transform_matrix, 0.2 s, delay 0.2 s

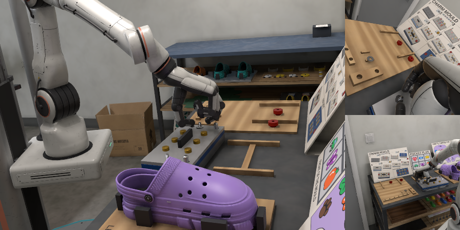R 521 -196 849, 2 1 -100, 98 18 2, 14, tips 24 41 154, 25 92 157, 8 61 105, -14 57 93, -31 57 81. Base. Camera 481 -1199 1224, -3 95 -31, 99 0 -11
matrix: -0.180 0.983 0.021 0.521 0.984 0.180 0.007 -0.196 0.003 0.022 -1.000 0.849; gripper: 0.014; thumb: 0.024 0.041 0.154; index: 0.025 0.092 0.157; middle: 0.008 0.061 0.105; ring: -0.014 0.057 0.093; little: -0.031 0.057 0.081
base: 0.000 0.000 0.000

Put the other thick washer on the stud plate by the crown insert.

matrix: 0.051 0.999 0.017 0.529 0.999 -0.051 0.002 -0.173 0.003 0.017 -1.000 0.863; index: 0.024 0.092 0.157; middle: 0.009 0.062 0.104; ring: -0.014 0.057 0.094; little: -0.031 0.057 0.083
